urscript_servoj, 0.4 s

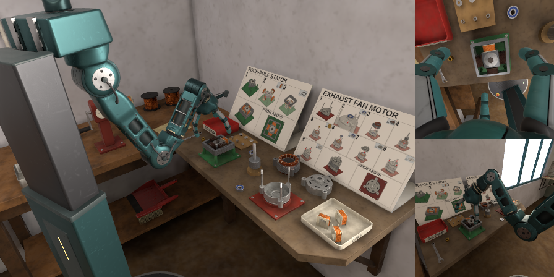R joints 16 17 123 27 -92 148, 515 -69 146, 25 -4 -97, -88 -44 -21, 137, tips 0 -77 153, 66 38 153, -66 38 153. Torso joints 680. Base. Camera -423 -743 732, 70 53 -49, 56 -82 -9
servoj([0.2820, 0.2955, 2.1393, 0.4684, -1.6111, 2.5863])
rq_move(19)
set_thumb([0.000, -0.077, 0.153])
set_index([0.066, 0.038, 0.153])
set_middle([-0.066, 0.038, 0.153])
set_torso([0.680])
set_base([0.000, 0.000, 0.0000])

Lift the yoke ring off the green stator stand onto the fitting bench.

servoj([0.2745, 0.3857, 1.8260, 0.4047, -1.6063, 2.6343])
rq_move(62)
set_thumb([0.000, -0.066, 0.155])
set_index([0.051, 0.030, 0.155])
set_middle([-0.051, 0.030, 0.155])
